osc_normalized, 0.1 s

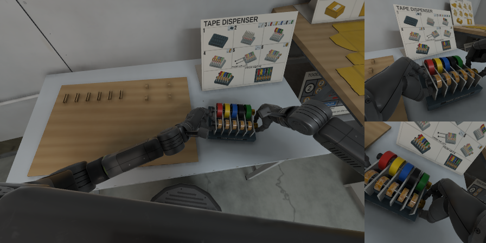R 417 -243 65, -10 13 -99, 99 4 -9, 15, tips 15 26 125, 16 68 125, 7 45 63, -10 42 56, -22 42 51. L 407 -66 64, 21 -66 -72, -97 -6 -23, 14, tips 15 -27 124, 15 -67 125, 7 -45 63, -10 -41 56, -22 -42 51. Base. Head 7 58. Camera 77 7 622, 50 7 -87, 12 -99 -1

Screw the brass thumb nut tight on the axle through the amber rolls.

[-0.003, -0.004, 0.003, 0.009, -0.180, -0.002, 0.65, 0.000, 0.000, 0.000, 0.000, 0.000, 0.000, 0.000, 0.000, 0.000, 0.000, 0.000, 0.000, 0.000, 0.000, 0.000, 0.001, -0.001, -0.004, -0.001, 0.198, 0.002, 0.71, 0.000, 0.000, 0.000, 0.000, 0.000, 0.000, 0.000, 0.000, 0.000, 0.000, 0.000, 0.000, 0.000, 0.000, 0.000, 0.000, 0.000, 0.000, 0.000, 0.000]
